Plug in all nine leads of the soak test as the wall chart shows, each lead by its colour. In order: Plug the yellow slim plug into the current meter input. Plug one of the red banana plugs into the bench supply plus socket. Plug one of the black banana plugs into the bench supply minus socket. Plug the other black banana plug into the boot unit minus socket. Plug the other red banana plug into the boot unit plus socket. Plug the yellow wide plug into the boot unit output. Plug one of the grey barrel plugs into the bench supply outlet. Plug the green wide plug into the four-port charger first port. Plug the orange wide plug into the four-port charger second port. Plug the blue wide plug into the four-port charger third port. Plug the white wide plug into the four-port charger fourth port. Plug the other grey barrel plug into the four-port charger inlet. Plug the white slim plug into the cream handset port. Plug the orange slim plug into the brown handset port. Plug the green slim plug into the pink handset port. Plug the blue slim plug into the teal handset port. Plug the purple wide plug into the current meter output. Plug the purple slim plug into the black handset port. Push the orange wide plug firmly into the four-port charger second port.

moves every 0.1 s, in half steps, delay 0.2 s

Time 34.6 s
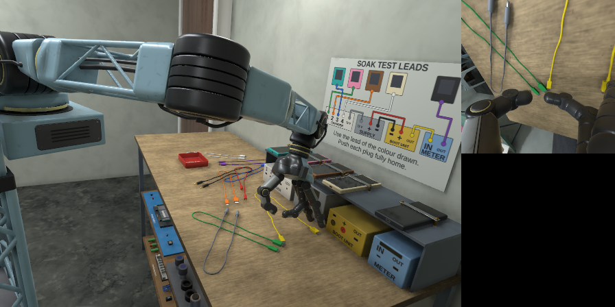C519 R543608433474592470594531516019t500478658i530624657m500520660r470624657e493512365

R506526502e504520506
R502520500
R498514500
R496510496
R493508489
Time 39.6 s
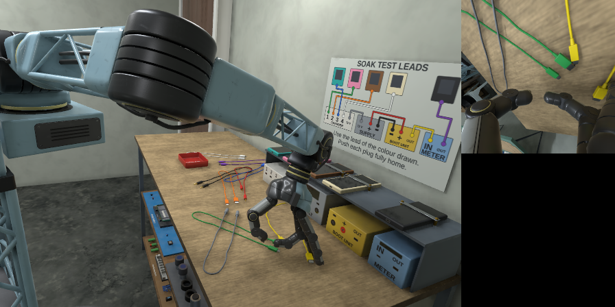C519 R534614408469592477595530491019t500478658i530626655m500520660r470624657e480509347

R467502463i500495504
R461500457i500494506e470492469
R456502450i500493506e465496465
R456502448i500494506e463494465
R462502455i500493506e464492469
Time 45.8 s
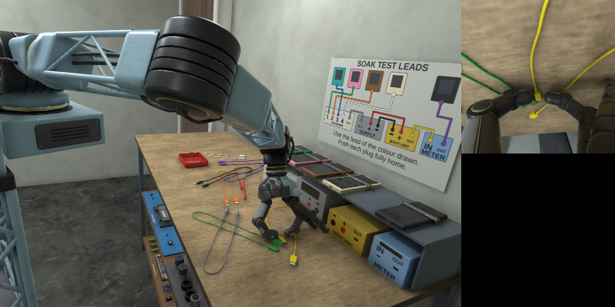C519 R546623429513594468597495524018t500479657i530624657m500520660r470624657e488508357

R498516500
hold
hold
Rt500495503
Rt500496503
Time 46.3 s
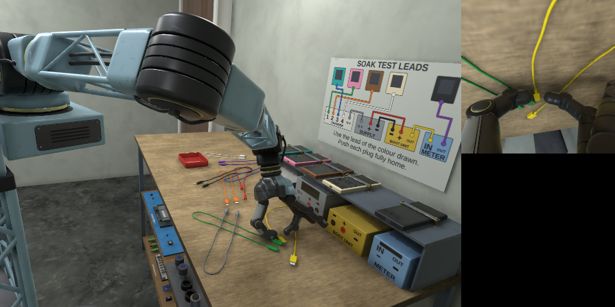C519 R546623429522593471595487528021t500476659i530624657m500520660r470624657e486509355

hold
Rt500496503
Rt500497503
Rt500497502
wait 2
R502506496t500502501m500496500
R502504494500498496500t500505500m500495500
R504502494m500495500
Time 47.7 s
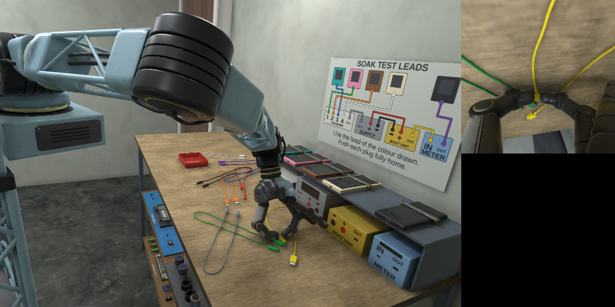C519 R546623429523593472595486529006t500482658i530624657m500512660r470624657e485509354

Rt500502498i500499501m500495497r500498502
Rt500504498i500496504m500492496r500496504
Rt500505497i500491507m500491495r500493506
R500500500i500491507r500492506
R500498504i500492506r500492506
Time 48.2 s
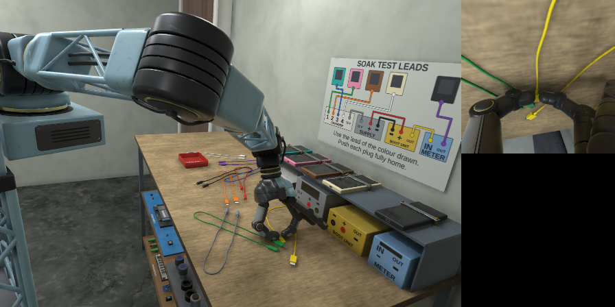C519 R546623428523593472595486529005t500483658i530620661m500511660r470621660e485509354

R497492510i500492505r500492506
R495484514i500492505r500492505
R495478516i500492505r500492505
R497474514i500492505r500492505e504488506
R497474512i500492505r500492505e502490504
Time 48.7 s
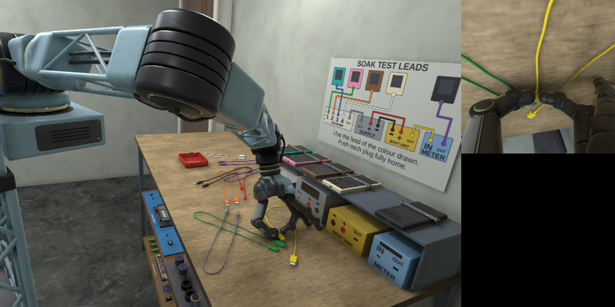C519 R545621430523593472595486529005t500483658i530608669m500511660r470609668e486508355

R498484506i500493504r500492504e498494498
Rr500492504
hold
hold
R507486493t500508496i500500499m500487493r500501500
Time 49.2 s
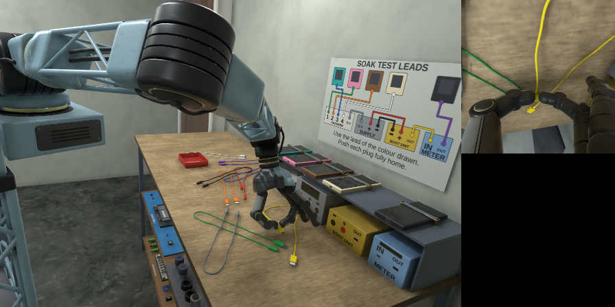C519 R545617432523593472595486529005t500483658i530598675m500511660r470597675e486505355

R515472483500496500500t500512494m500482489
R522466474500488500500t500512493i500499500m500481488r500500499
R525470470500478500500t500513493i500498501r500498500e478474476
R529474464498464502500r500498501e472478470
R535478459498454502500i500498501e463476459
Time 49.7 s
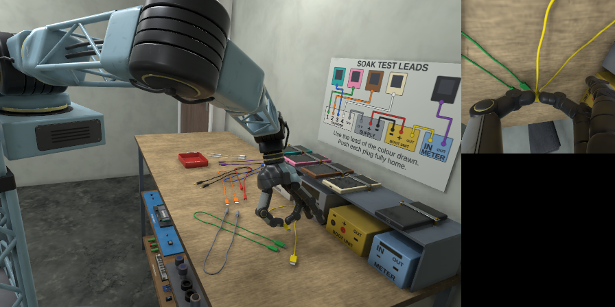C519 R548612428524593473593486535004t500483658i530597675m500511660r470596675e484501353

R536482457498446502500e459478457
R533488459500444502500
R531494460500442500500
R531496462498442500500e461490463
R529498462498442500500e463496465
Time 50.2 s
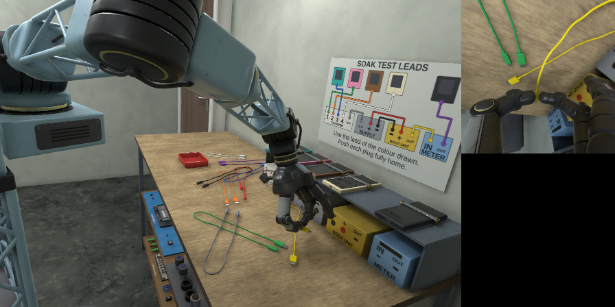C519 R557607418532593484569488572004t500483659i530595676m500511660r470595676e475495344

R531500464498442500500e466498469
R529500464498442500500e475474484
R527500464498442500500e486438505
R527498466500446500500e496426520
R527498470500452500500e499444518
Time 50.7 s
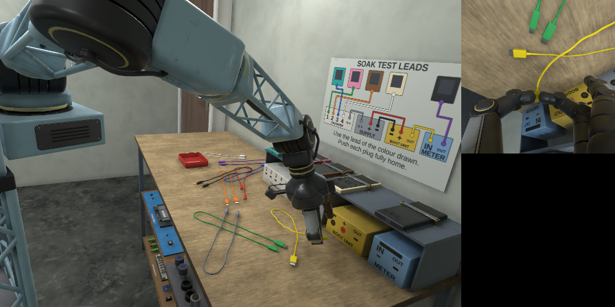C519 R565607409536593500522491597004t500483659i530595676m500511660r470595676e467491337

R527498470498456498500
R527500468498458498500
R525500466500458500500
R529500464498458500500e484558469
R533502463498458498500
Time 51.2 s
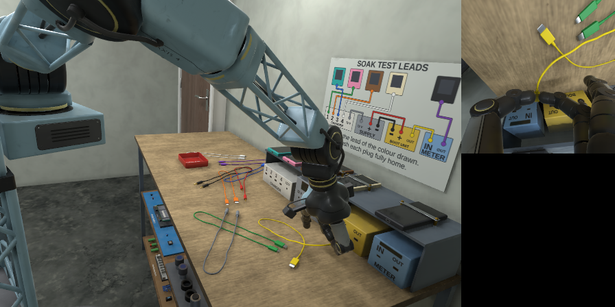C519 R572607401533593514480492598004t500483659i530595676m500511660r470595676e466483338

R535508467498462498500
R538516477500472500500
R543524493500484500500
R547532510
R547530520498498498500e538538529
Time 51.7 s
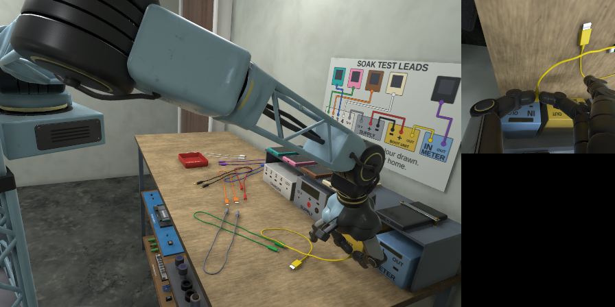C519 R583610394527593524449493586004t500483659i530595676m500511660r470595676e466501334

R539522519
R525510510
R510504505
hold
R500500500
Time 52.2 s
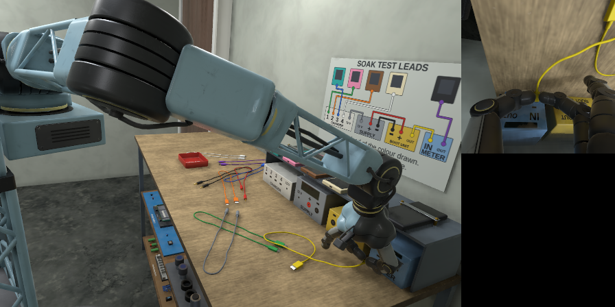C519 R591615397527593524448493585004t500483659i530595676m500511660r470595676e473507339

hold
hold
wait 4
R506496502t500515490m500476485
R512494505t500516489m500475484
R516494505t500517488
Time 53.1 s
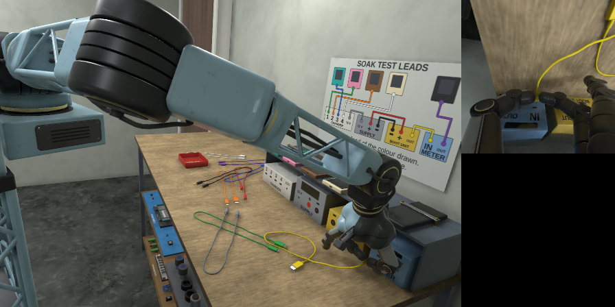C519 R591615397528593523449494586004t500483659i530595676m500511660r470595676e473507339

R516496505m500475483
R514498505
R511502507
R510504505
R510506505
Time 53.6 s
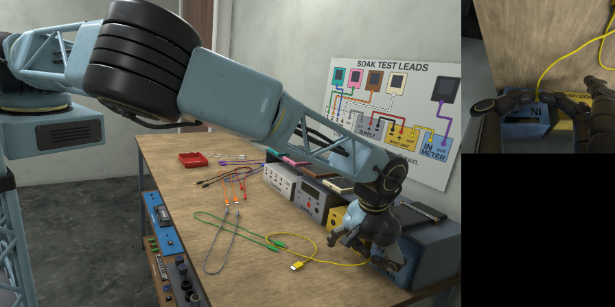C519 R595614399528593523449494586004t500483659i530595676m500511661r470595676e476508342

R510506505
R510504505
hold
R508500505
hold
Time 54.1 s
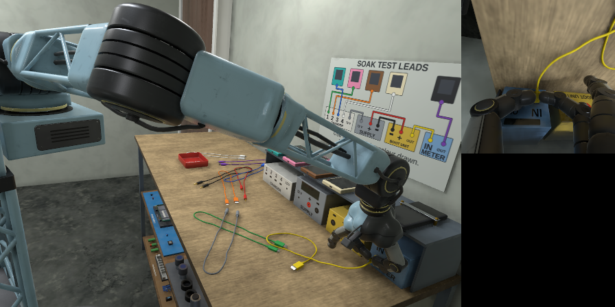C519 R596615399528593524448494585004t500484658i530595676m500511661r470596676e476509343

hold
R506498502498502506500
R504494500493502509500
R506494502493502509500
R508494505496502506500
R510496505
R512498505
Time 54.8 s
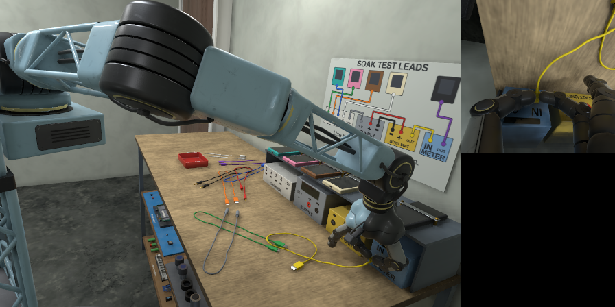C519 R596615399523595521448494585004t500484658i530595676m500511661r470596676e479507346

R510498505500502500500t500516489m500474481
hold
R507498507
R505498508
hold
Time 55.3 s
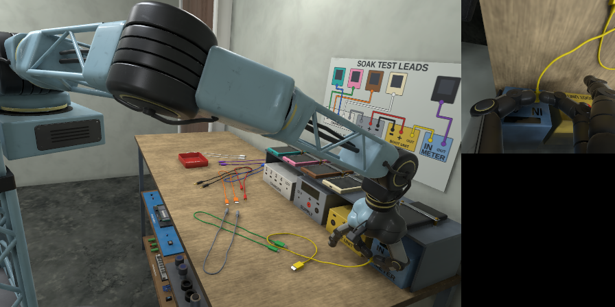C519 R596614399521596520448494585004t500484658i530595676m500511661r470596676e480507347

R505498508
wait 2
R504498506t500509495m500486492
R502498504t500501500m500499500r500500501
R502498502t500499500m500501500r500501500e498504498
R500500500r500500499
R494502498506504502500t500498500m500502500r500502499
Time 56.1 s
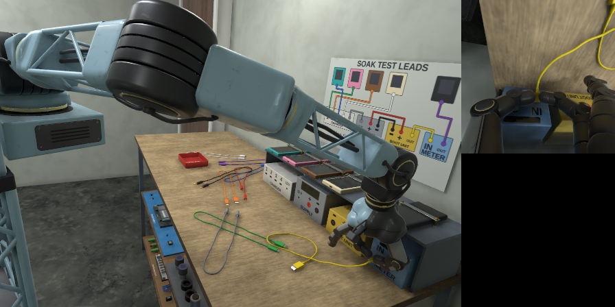C519 R596614399521596520448494585004t500483659i530595676m500511662r470596677e480507347

R490502497510504503500t500498500m500502500r500500499
R490506497514504503500t500495500i500502499m500505500r500502499
R492508499512504503500t500493499i500515492m500509499r500514492
R496508498508504503500t500493499i500520489m500508499r500520488
Rt500497500i500519488r500519488
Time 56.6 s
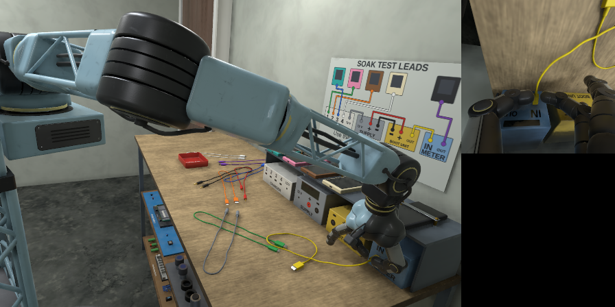C519 R594615399520594527450487585012t500480659i530596675m500515661r470597675e478510344

R500500502i500515489r500514490
Ri500510492r500509493
Ri500506495r500506495
Ri500503497
hold
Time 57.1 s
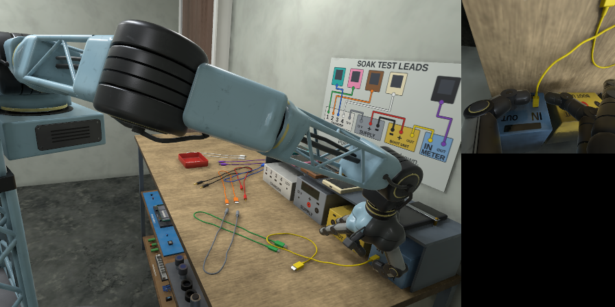C519 R594616399519594528451484586023t500476658i530623659m500522661r470623659e477512343

hold
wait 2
R498502500t500504500m500496500
R496504498t500505500m500494500
R498504498t500505500
R500502500t500504499m500494499
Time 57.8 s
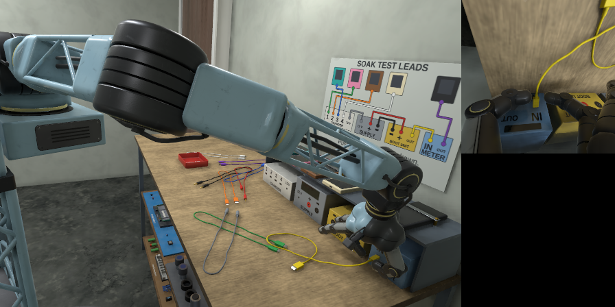C519 R594616398519594528451484586017t500478658i530624657m500519661r470624657e477512343

R500502502t500504500m500494500
Rm500495500
Rt500504500m500495500
R502498502500498500500t500504500m500495500
R502498504498498502500t500505500
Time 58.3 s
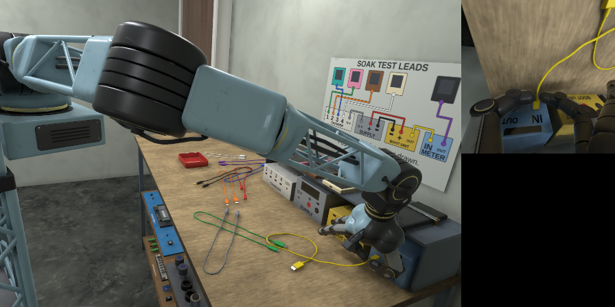C519 R594617398519594528451484586005t500483658i530624657m500511660r470624657e477513343

R502498506498500504500t500502498i500499501m500496498
R504498506498500504500t500505497i500495504m500491495r500497503
R506498504t500508495i500493506m500487492r500493506
R510498505i500492506r500492506
R509498507i500492506m500488493r500492506
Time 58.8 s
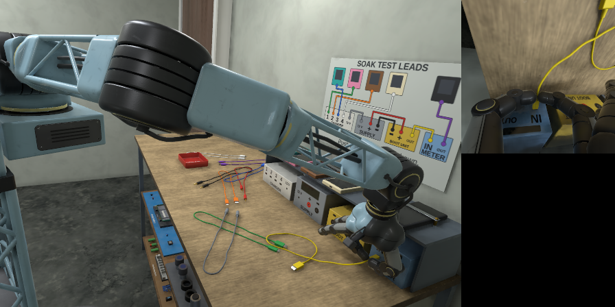C519 R594617399517595527451484586000t500485658i530620660m500508660r470622660e479512345

R511498509i500492506r500492506
R511498509i500492505r500492505
R513498509i500492505r500492505
R515500509i500492505r500492505
Ri500492505r500492505
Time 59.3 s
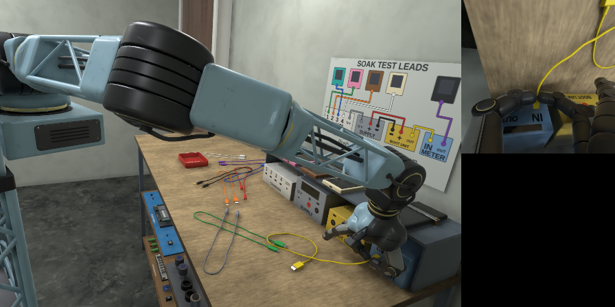C519 R594616399517595527451484586000t500486658i530609668m500508660r470609669e479512346

R513498511i500492504r500492505
Ri500492504
hold
hold
R513498513
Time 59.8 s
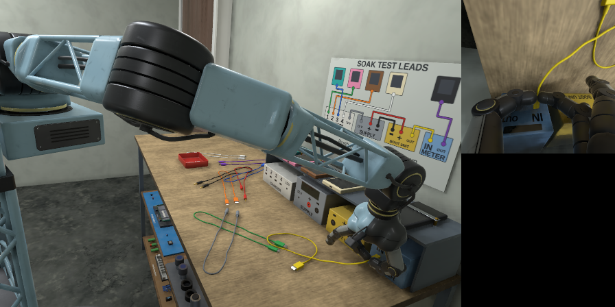C519 R595616399517595527451484586000t500486657i530596675m500509660r470599675e479512346

R511498513
R511498513
hold
hold
R509498511t500506497i500502499m500490494r500503498
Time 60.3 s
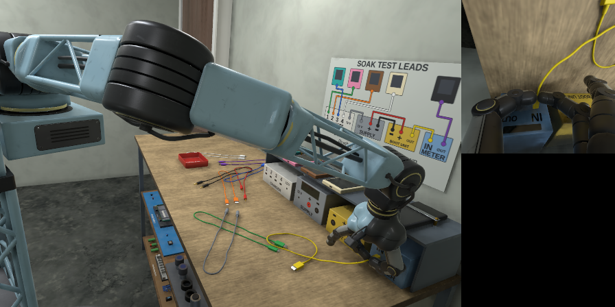C519 R594616399517595527451484586000t500486657i530595676m500509660r470598675e479512346

R507498507t500500498i500514493m500498497r500512493
R504498502t500494501i500521487m500508500r500523485
R502498500t500492501i500524484m500511500r500520486
R500500500t500492501m500511501r500514489
R496498500t500494501i500509492m500506501r500505496e496508496
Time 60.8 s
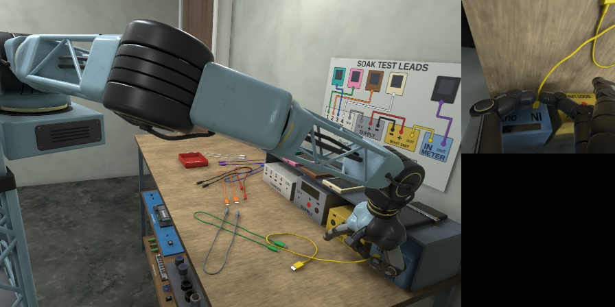C519 R595616399518595527451484586007t500483657i530611667m500513659r470615665e479512346

R486484495t500498500i500503497r500504496e489494487
R475470492i500502498
R451466492500504500500t500501500i500503497m500499500r500503497
R430470498500510500500i500505496r500505496
R411478503500518500500e440440451
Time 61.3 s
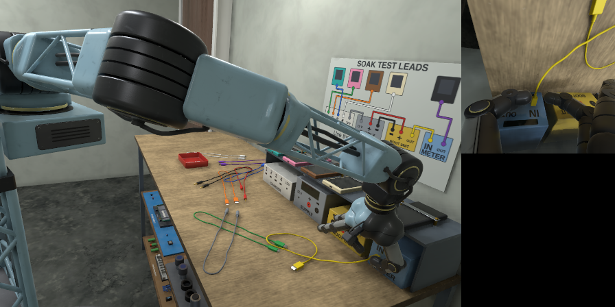C519 R589611398518595527451485586020t500477658i530621660m500521660r470621660e475507341

R401484508500524500500i500503497r500502498e439432457
R395490510500532500500e444418469
R399490512500536500500e453408484
R412494521500536500500e470416502
R429496530500534500500e489424517
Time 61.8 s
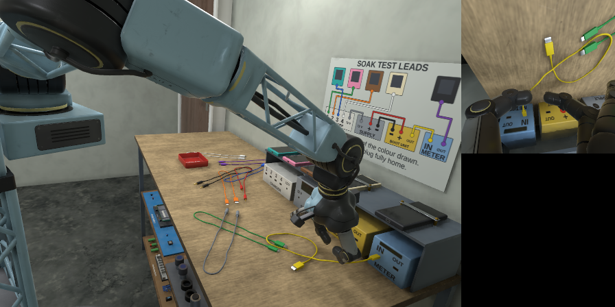C519 R567608399524595521471486595019t500477658i530625657m500520660r470625657e463492333

R441496537500532500500
R452496542498532500500e522418556
R462498547498532502500e534422571
R468498554498532502500e535446563
R468498554498534500500
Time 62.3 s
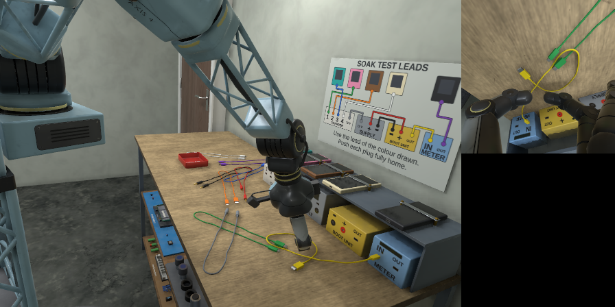C519 R550607409531594511504487599019t500477658i530625657m500520660r470625657e463466343

R469500556498536500500
R473500562498536500500e535504535
R472500570498540500500e543512542
R468500578498546500500e550514550
R463500585496552502500e559516565
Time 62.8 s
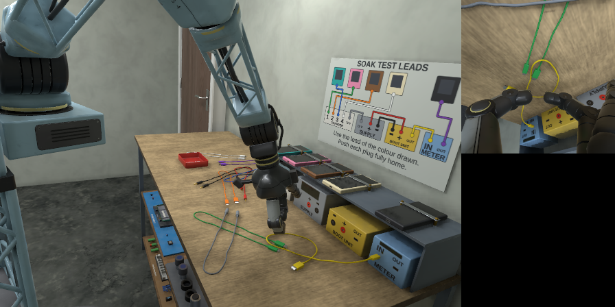C519 R542607424533594499536488593019t500477658i530625657m500520660r470625657e471463354

R463500589496556502500e564518575
R460500593496556502500e567520586
R458500595496556502500e566524596
R458500597496554502500e561524595
R458500597496552502500e556526599
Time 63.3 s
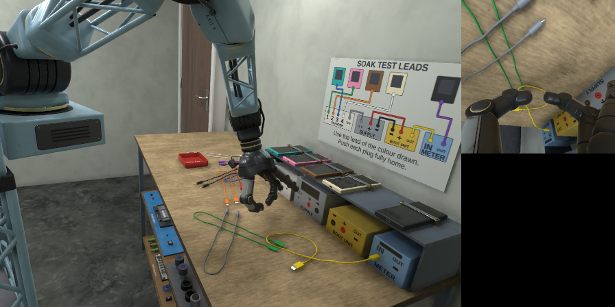C519 R533607444528594483573491568019t500478658i530625657m500520660r470625657e484467369

R462502595496550502500e550528596
R468504598498548502500e546534600
R478506601498542504500e540536596
R490508602498538504500e536538595
R498510594498532502500e531540591
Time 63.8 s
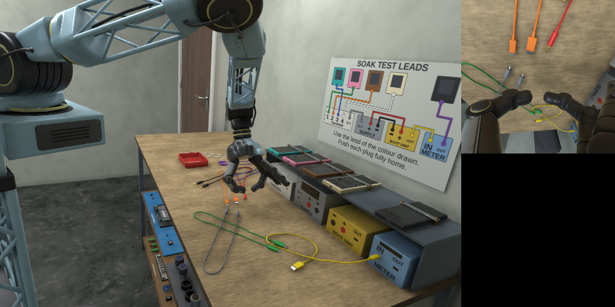C519 R523607469516594470596493528019t500478658i530625657m500520660r470625657e498474394

R507510583498524500500e524536578
R511510567500516500500
R510508551502510500500
R507506533502506500500
R503502516500502500500
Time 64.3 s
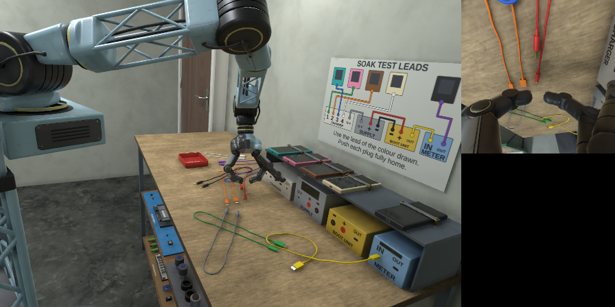C519 R523610491507594466600495505019t500478658i530625657m500520660r470625657e505483416

hold
hold
R502500500i500503498
Ri500503497
hold
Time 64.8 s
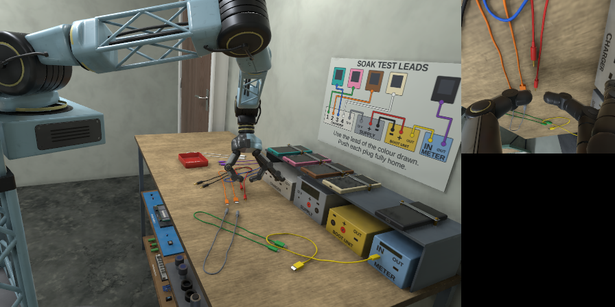C519 R523610494506594466600495503019t500478658i530623659m500520660r470625657e506485420

Ri500507493
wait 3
Ri500508492
hold
Ri500509491
R502508496
R503524486500502498500i500509490e503518488
R504538480500506500500i500509490
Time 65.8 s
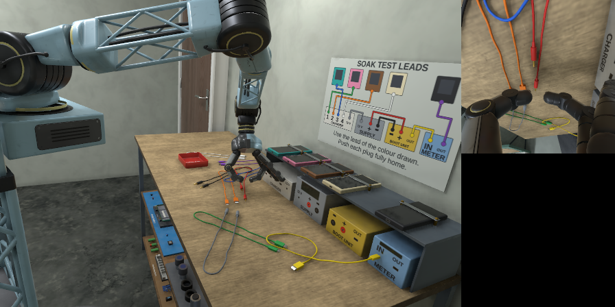C519 R523610494506594466600495504019t500477658i530622659m500520660r470625657e506485420

R504546480502508500500
R501544486
R500538494500502500500i500505494e506528502
R500530498i500502498e506526504
R498524500i500501499
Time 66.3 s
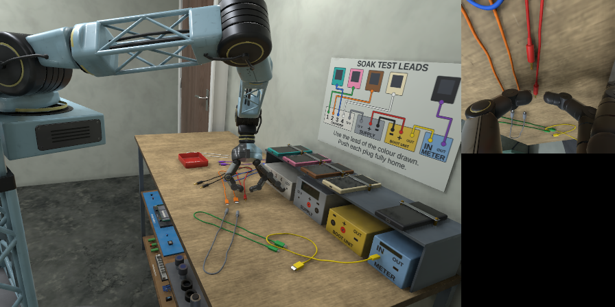C519 R524619490505594466600494500019t500477658i530627655m500520660r470625657e507490418

R498514500i500501500
R500508500i500500499
Ri500499501
Rt500499502
Rm500501500
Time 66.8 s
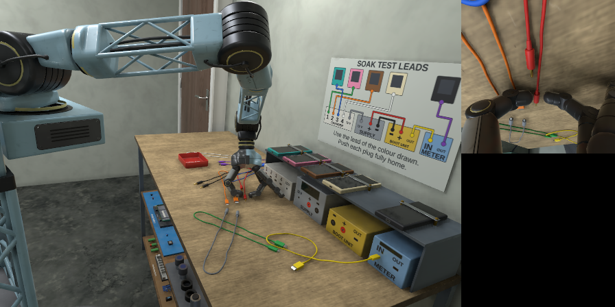C519 R524624490505594466600495499018t500479656i530625656m500520660r470625657e508494419

hold
Rt500498503
hold
hold
Rt500498503
hold
Rt500498504
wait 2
R500506502t500502501m500497500
R498504506t500504501m500495500
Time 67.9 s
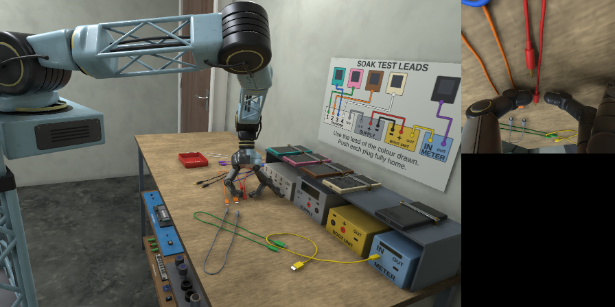C519 R524624490504594466600495499018t500478657i530625657m500520660r470625657e508494418

R498504506500502498500t500504500m500495500
Rt500503500m500495500
Rt500503501m500495500
Rm500495500
Rt500503501m500495500
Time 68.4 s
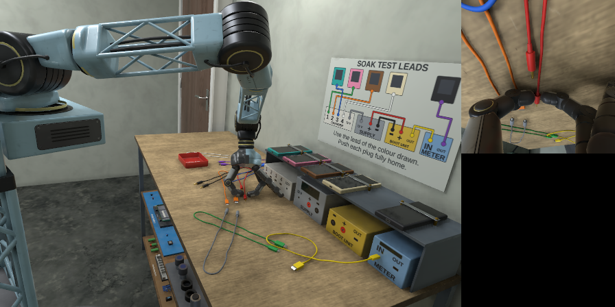C519 R523624491505594466600495499008t500482657i530625657m500514660r470625657e508494419

Rt500499500m500499499
Rt500501499i500499501m500496498r500498502
Rt500503499i500496504m500494497r500494505
R500502500i500494505r500493506
Rt500503499i500493506r500493506
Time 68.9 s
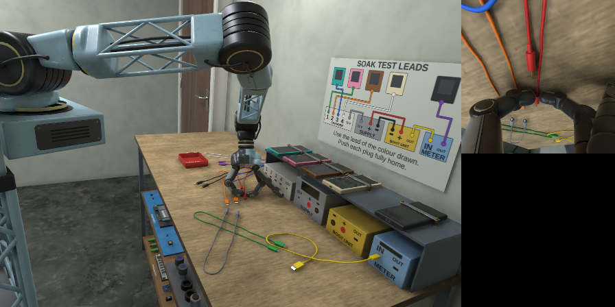C519 R523624491505594466600495499004t500484657i530624657m500511660r470624658e508494419

R500498500i500492506m500494497r500492506
R500494500t500504498m500493496r500493505
R500486500t500505498i500492506m500492496r500494504
R498478500i500492506r500492505e498494496
R500474500t500504498i500492505m500493496r500492505
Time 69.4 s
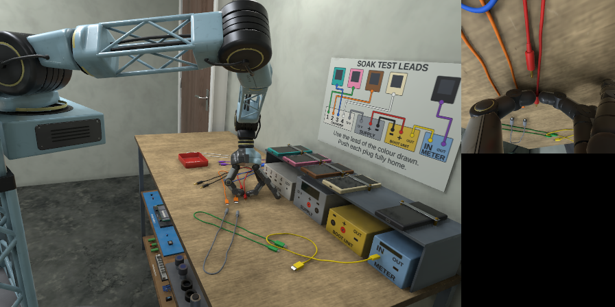C519 R524622491505594466600494498003t500484657i530616664m500511660r470611668e507492419

R500476498t500502499i500492505m500495497r500493504
R500484500i500494504m500496498r500497501
Ri500496502
Ri500499500r500502498
Ri500501499r500503498
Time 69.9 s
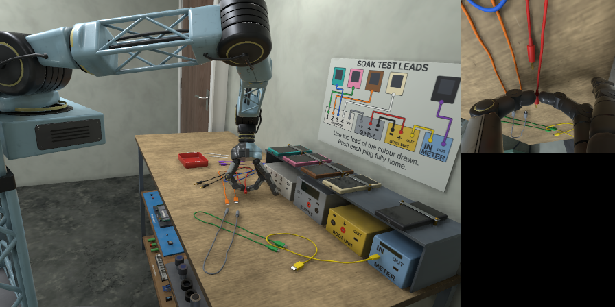C519 R523618491505594466600494498003t500484658i530605671m500511660r470603672e507490418

R500496498i500503498m500495497r500504498
R505484492t500505498i500499501m500492496r500500501
R511472485500496500500t500505497i500495503m500491495r500495503
R514468479500486500500t500506497i500492504r500492504e492476475
R514472475500476500500e490476471
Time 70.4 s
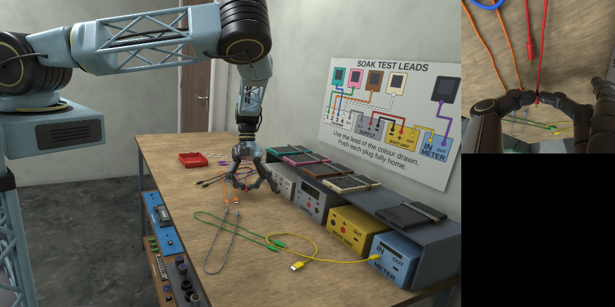C519 R525615489505594466600494499003t500484658i530604672m500511660r470604672e506487416

R519474469500462500500i500495503m500490494r500494503e487468465
R523476466500452498500t500508496i500496502m500488493e485468459
R523480462500446498500t500509495m500486492e484470453
R521486464500442498500t500510494m500484490e482470450
R521492466500442498500t500511494m500482489r500499500e480474448
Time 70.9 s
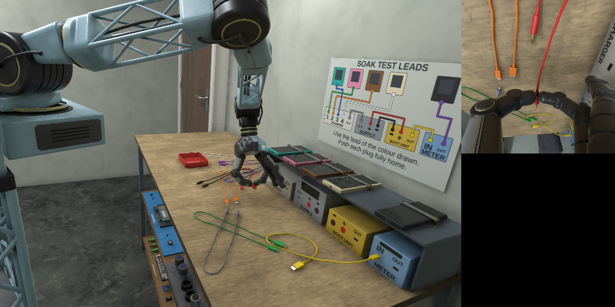C519 R530608482518594471594493535003t500484658i530595676m500511661r470596676e503479406

R519494467500442498500t500512493m500480488e478476446
R519496467502442498500e477478442
R519498467502440498500e475480438
R519498469502440500500e473484438
R519500469502442500500e471486437
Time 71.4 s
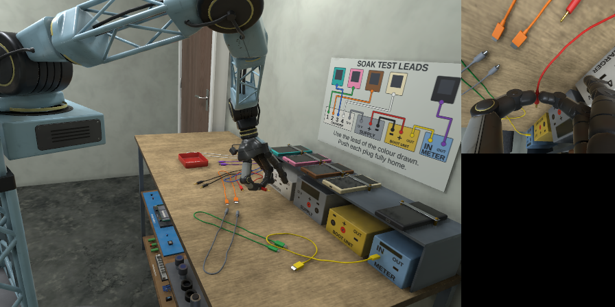C519 R535607474530594483566492574003t500484658i530595676m500511661r470595676e498474395

R519500469502442498500e469484435
R519500467504442498500e467486437
R519500467504442500500e467486439
R521500466502442500500e466486445
R523500466502442500500e469470465
